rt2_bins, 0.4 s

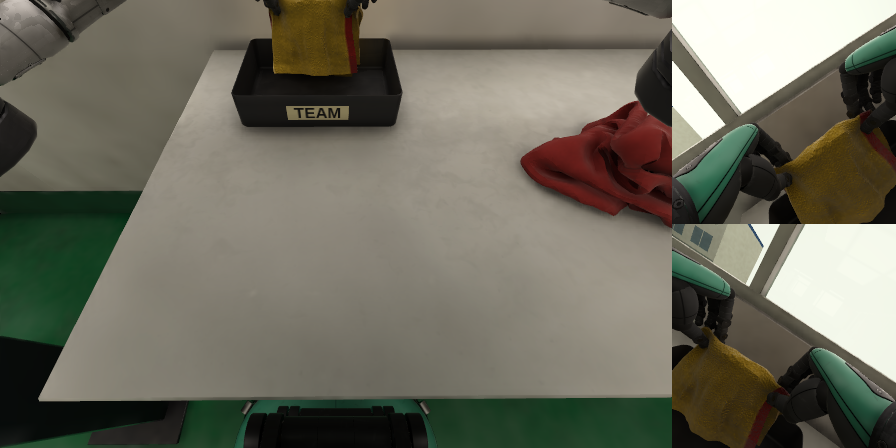R 838 -32 951, 43 22 -88, 87 15 46, 2, tips 25 33 125, 21 53 126, 6 48 124, -13 47 121, -28 49 110. L 843 110 952, 44 -20 -88, -88 13 -47, 4, tips 9 -34 124, 22 -52 126, 3 -55 128, -13 -49 123, -28 -49 109. Base. Head 0 41. Camera 202 0 1148, 54 0 -84, 0 -100 0

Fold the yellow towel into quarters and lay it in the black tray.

0 146 128 121 130 112 128 255 128 128 128 128 128 128 128 128 128 128 128 128 128 128 128 145 127 121 126 112 128 255 128 128 128 128 128 128 128 128 128 128 128 128 128 128 128 128 128 128 128 128
